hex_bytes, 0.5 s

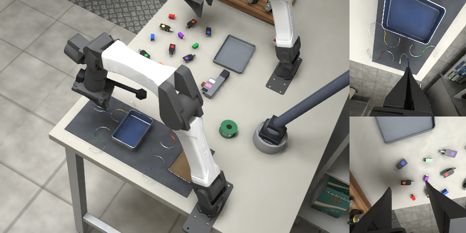R 238 1115 1257, 1 100 -3, -50 -2 -86, 75. L -71 1129 815, -14 99 6, -33 1 -94, 1. Camera 1231, 10 81 58, 99 -12 0

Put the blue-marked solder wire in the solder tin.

800800800800800800000BEA6D87867CA83A7F4FFF
